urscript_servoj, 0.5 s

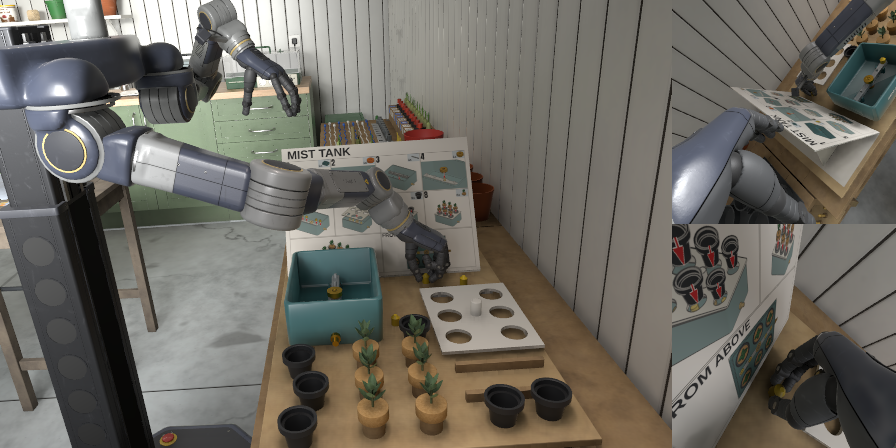R joints 5 73 -99 58 44 -54 67, 627 20 30, 0 0 -100, 100 9 0, 10, tips 15 32 125, 24 57 126, 6 57 125, -10 40 66, -21 39 59. L joints 87 94 -36 130 114 -93 29, 300 227 360, 0 0 -100, -92 40 0, 96, tips 15 12 123, 21 -106 124, 4 -106 125, -13 -107 122, -28 -104 102. Torso joints 562. Base. Camera 477 -1002 560, -3 93 -37, 100 1 -6
servoj([0.0920, 1.2773, -1.7285, 1.0153, 0.7764, -0.9349, 1.1707]) # right
rq_move(228) # right
set_thumb([0.015, 0.032, 0.125]) # right
set_index([0.024, 0.057, 0.126]) # right
set_middle([0.006, 0.057, 0.125]) # right
set_ring([-0.010, 0.040, 0.066]) # right
set_little([-0.021, 0.039, 0.059]) # right
servoj([1.5233, 1.6430, -0.6252, 2.2689, 1.9845, -1.6293, 0.5077]) # left
rq_move(0) # left
set_thumb([0.015, 0.012, 0.123]) # left
set_index([0.021, -0.106, 0.124]) # left
set_middle([0.004, -0.106, 0.125]) # left
set_ring([-0.013, -0.107, 0.122]) # left
set_little([-0.028, -0.104, 0.102]) # left
set_torso([0.562])
set_base([0.000, 0.000, 0.0000])

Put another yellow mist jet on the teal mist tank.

servoj([0.1714, 1.3567, -1.6922, 1.2004, 0.8036, -1.0618, 1.1859]) # right
rq_move(255) # right
set_thumb([0.016, 0.043, 0.121]) # right
set_index([0.023, 0.053, 0.124]) # right
set_middle([0.006, 0.052, 0.123]) # right
set_ring([-0.010, 0.040, 0.061]) # right
set_little([-0.020, 0.039, 0.055]) # right
servoj([1.5239, 1.6429, -0.6243, 2.2705, 1.9852, -1.6292, 0.5087]) # left
